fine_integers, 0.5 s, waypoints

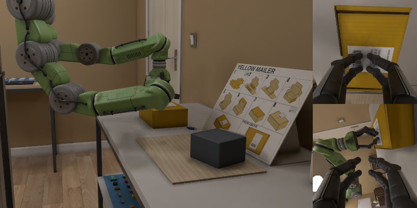R 486 -160 946, 15 99 -8, -19 -5 -98, 16, tips 18 -16 147, 18 16 146, -18 16 146, -18 -16 146. L 570 -8 869, 0 0 -100, 100 1 0, 8, tips 18 11 146, 18 -12 147, -18 -12 147, -18 12 146. Base. Camera 159 -1356 1123, 28 94 -18, 96 -28 0
48637,-16020,94618,-16298,2693,200,1644,1824,-1629,14655,1842,1615,14632,-1842,1552,14626,-1842,-1590,14648,57014,-782,86888,-22097,-22319,-36,766,1850,1148,14644,1842,-1217,14674,-1842,-1165,14651,-1842,1154,14647,0,0,0

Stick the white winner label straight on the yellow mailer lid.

48576,-16012,94674,-16297,2689,194,1700,1825,-1637,14655,1842,1638,14617,-1842,1532,14626,-1842,-1541,14654,54246,-803,86111,-22105,-22314,5,820,1847,1251,14754,1842,-1192,14680,-1842,-1241,14662,-1842,1205,14709,11,-2,-1
